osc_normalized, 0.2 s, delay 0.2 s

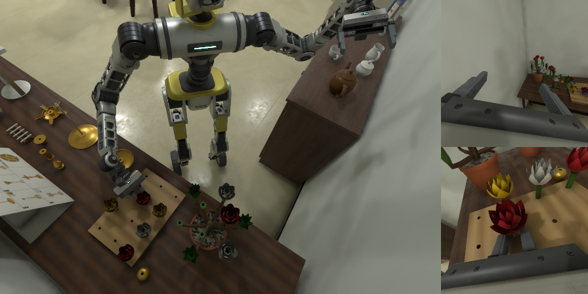R 447 -314 39, 69 46 -56, 56 -83 0, 23. L 319 421 559, 91 -41 -10, -42 -83 -36, 110. Base. Camera 733 -157 918, -45 20 -87, 26 96 8

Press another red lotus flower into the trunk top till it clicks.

[0.000, 0.000, 0.000, 0.000, 0.000, 0.000, 0.86, 0.000, 0.000, 0.000, 0.000, 0.000, 0.000, -1.00, 0.000, 0.000, 0.000]
